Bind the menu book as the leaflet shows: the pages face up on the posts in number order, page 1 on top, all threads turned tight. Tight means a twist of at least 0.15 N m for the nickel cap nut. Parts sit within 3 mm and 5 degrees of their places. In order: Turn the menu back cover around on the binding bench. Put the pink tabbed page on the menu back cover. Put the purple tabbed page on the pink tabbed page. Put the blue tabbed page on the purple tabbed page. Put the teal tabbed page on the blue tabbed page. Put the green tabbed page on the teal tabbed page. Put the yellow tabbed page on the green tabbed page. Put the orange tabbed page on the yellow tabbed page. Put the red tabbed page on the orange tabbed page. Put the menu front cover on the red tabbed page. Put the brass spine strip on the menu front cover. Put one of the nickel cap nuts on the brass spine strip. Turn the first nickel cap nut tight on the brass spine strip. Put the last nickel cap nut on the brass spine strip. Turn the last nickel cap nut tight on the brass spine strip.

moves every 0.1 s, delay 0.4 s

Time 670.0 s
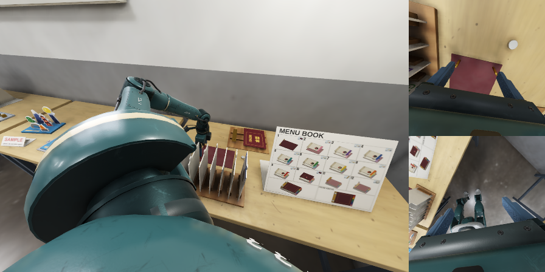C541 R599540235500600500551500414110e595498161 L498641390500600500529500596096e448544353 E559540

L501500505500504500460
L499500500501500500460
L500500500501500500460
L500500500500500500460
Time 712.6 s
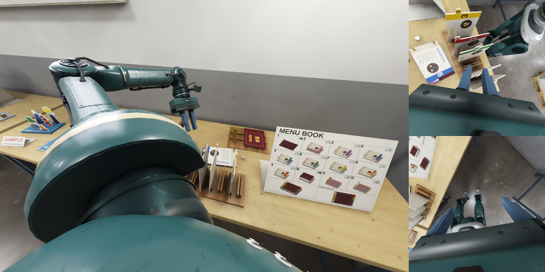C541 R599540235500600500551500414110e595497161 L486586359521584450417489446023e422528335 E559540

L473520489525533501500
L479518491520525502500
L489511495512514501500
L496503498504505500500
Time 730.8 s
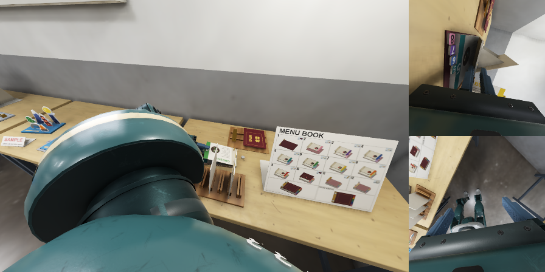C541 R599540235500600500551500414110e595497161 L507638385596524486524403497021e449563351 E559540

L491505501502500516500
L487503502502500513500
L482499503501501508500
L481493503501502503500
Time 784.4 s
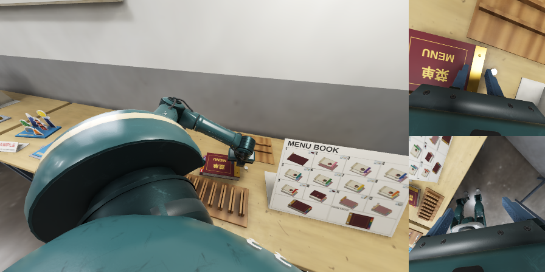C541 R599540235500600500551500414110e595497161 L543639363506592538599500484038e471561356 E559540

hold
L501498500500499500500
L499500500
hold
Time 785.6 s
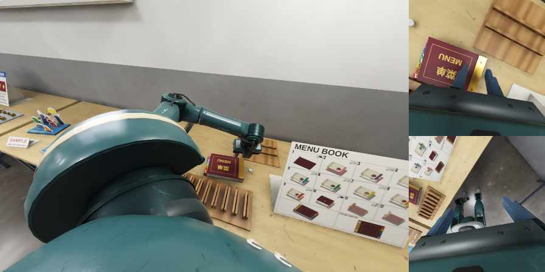C540 R599540235500600501551501414110e595497161 L546629365502593536600502491038e474559357 E559540

B505514572
B505514569
B505512563
B504510553
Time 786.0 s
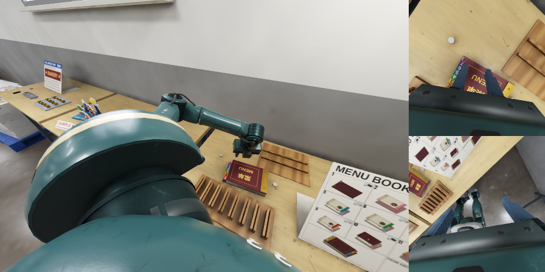C541 R599540235500600500551500414110e595497161 L546629365502593536600501491038e474559356 E559540

B503508541
B502505526
B501502512
hold
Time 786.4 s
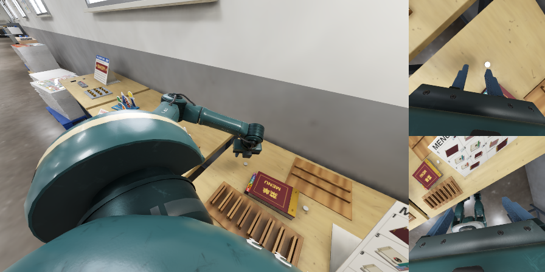C541 R599540235500600500551500414110e595497160 L546629364502593536600501491038e474559356 E559540

hold
hold
hold
L513503498496497502503
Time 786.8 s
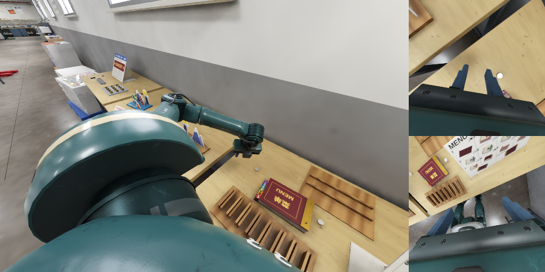C541 R599540235500600500551500414110e595497161 L546629365502593536600501491038e474559356 E559540

L527507495490494504504
L538515494484491502500
L541522493481489499500
L537524494481489497500
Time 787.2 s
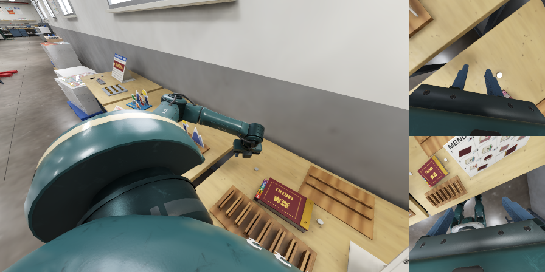C541 R599540235500600500551500414110e595497161 L548629364500594534600502493040e477559356 E559540

L529520496484490495500
L517512498490493496500
hold
L501500500500500499500
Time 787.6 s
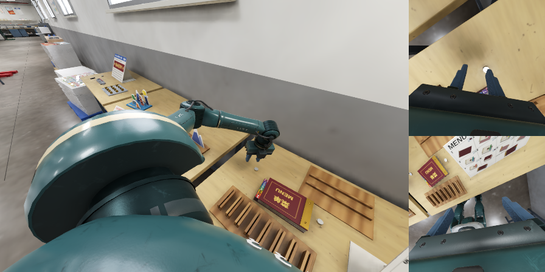C541 R599540235500600500551500414110e595497161 L563638362496600509600503507042e493565352 E559540

hold
hold
L500508499
L500515498500500500497
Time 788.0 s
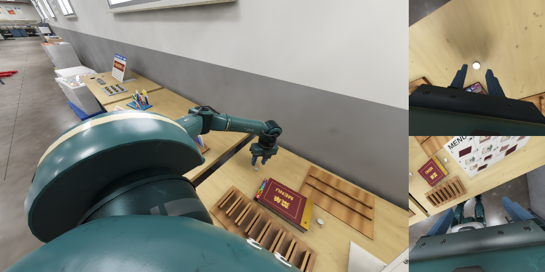C541 R599540235500600500551500414110e595497161 L568641361500600500599500513042e497568351 E559540

L500519497
L501518499500500500497
L501515499
L500511500
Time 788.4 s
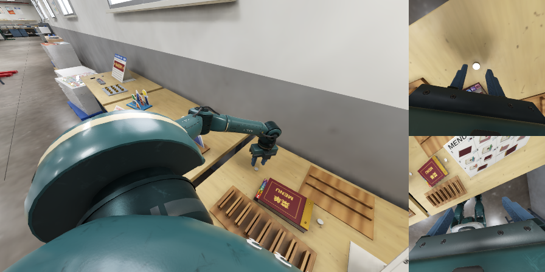C541 R599540235500600500551500414110e595497161 L568644361500600500599500513039e497569350 E559540

hold
L500502500
hold
L500500500500500500464
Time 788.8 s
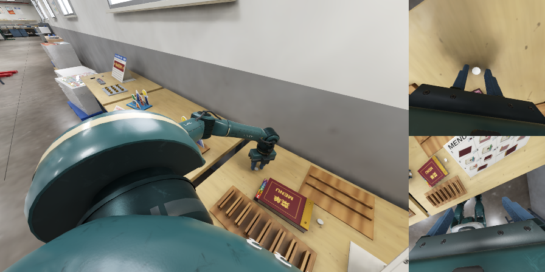C541 R599540235500600500551500414110e595497161 L568650360500600500599500513036e499572348 E559540

hold
L500500500
hold
hold
hold
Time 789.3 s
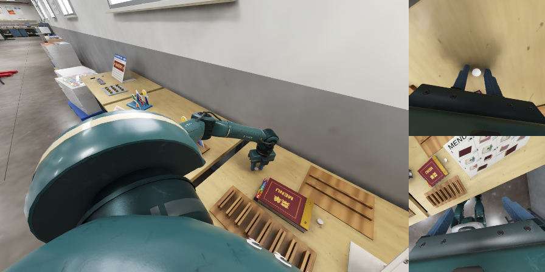C541 R599540235500600500551500414110e595497161 L568651360500600500599500513025e499572348 E559540

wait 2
L501492499
L502484498500499499500
L508476494501497499500
L515473488501494498500
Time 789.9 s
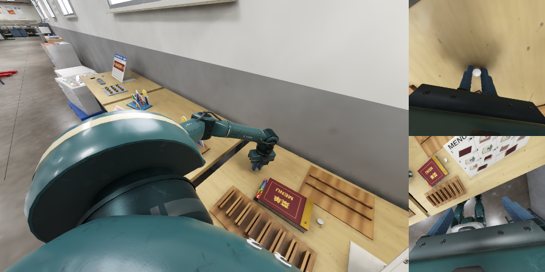C541 R599540235500600500551500414110e595497161 L568651360500600500599500513020e499572348 E559540

L526472479502490497500
L533474472502488496500
L537476466502488497500
L538478463501488498500
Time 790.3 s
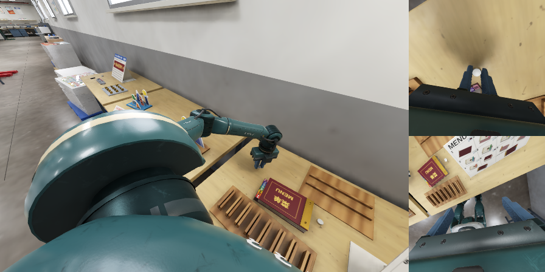C541 R599540235500600500551500414110e595497161 L572642357502600501598498517020e499569350 E559540

L537483460500488499500
L535488457500488501500
L533495454499488502500
L532500452498487502500
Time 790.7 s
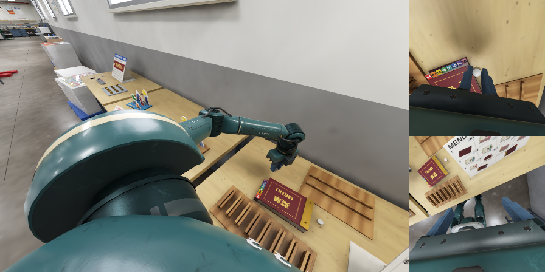C541 R599540235500600500551500414110e595497161 L587632344506600504594493534020e510567345 E559540

L527505456497488502500
L522508463497490502500
L514510477498493501500
L507509489
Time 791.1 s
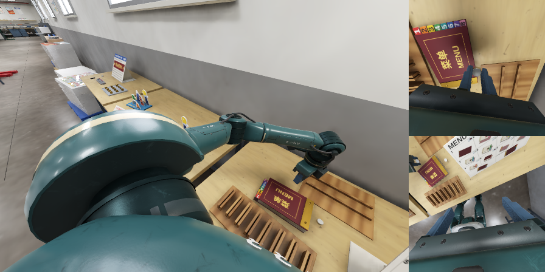C541 R599540235500600500551500414110e595497161 L601629325502600503586496551020e526567334 E559540

L502506497499499500500
hold
L500500500500500500500
hold
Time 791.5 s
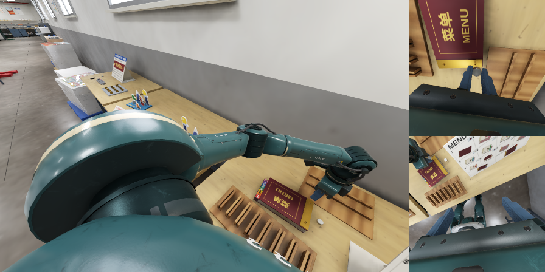C541 R599540235500600500551500414110e595497161 L608633314500600500580500560020e534568324 E559540

hold
L499505500
L499510500
L499515499
L499515499
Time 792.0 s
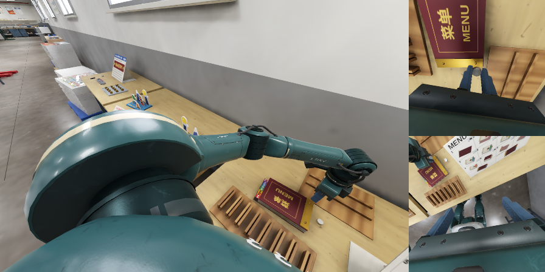C541 R599540235500600500551500414110e595497161 L608633314500600500580500560020e535569323 E559540

L499512499
L500507500
L500503500
hold
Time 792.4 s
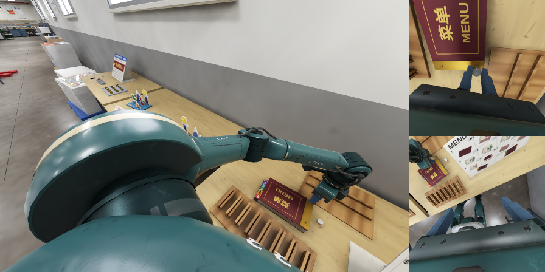C541 R599540235500600500551500414110e595497161 L607638313500600500580500560020e535570322 E559540

hold
hold
hold
L500500501
